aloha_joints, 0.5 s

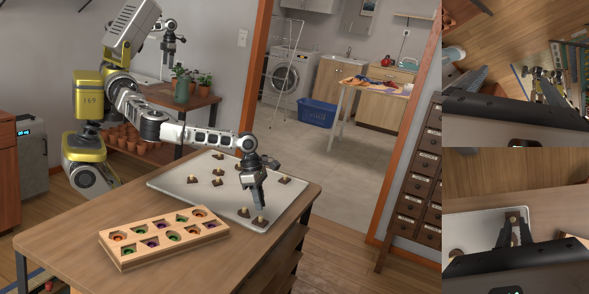R joints 71 87 -72 66 -100 69 26, 397 -698 79, 26 -27 -93, -72 -70 0, 17. L joints -11 120 24 89 120 -100 11, 378 437 288, 0 0 -100, 0 -100 0, 110. Torso joints 331. Base. Camera -206 -1641 690, 39 84 -36, 92 -37 13
[-0.189, 2.101, 0.414, 1.556, 2.097, -1.749, 0.195, 1.00, 1.236, 1.526, -1.257, 1.154, -1.743, 1.202, 0.455, 0.15, 0.331, 0.000, 0.000, 0.000]

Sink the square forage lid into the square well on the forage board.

[-0.189, 2.101, 0.414, 1.555, 2.097, -1.749, 0.195, 1.00, 1.220, 1.478, -1.263, 1.106, -1.740, 1.168, 0.441, 0.15, 0.331, 0.000, 0.000, 0.000]
